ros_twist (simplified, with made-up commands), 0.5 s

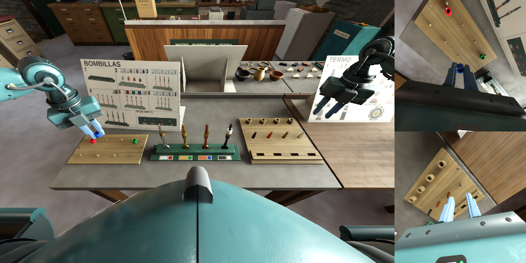R 477 -468 160, 0 0 -100, -50 -86 0, 28. L 393 347 141, 1 1 -100, 58 -81 0, 17. Base. Head 0 50. Camera 106 0 491, 64 0 -77, 0 -100 0

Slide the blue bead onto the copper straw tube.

right_twist: {linear: {x: 0.000, y: 0.000, z: 0.000}, angular: {x: 0.00, y: 0.00, z: 0.00}}
right_gripper: {position: 0.028}
left_twist: {linear: {x: 0.007, y: -0.221, z: 0.074}, angular: {x: 0.00, y: 0.00, z: -0.37}}
left_gripper: {position: 0.010}
cmd_vel: {linear: {x: 0.000, y: 0.000}, angular: {z: 0.000}}
head: {pan: 0.00, tilt: 0.00}
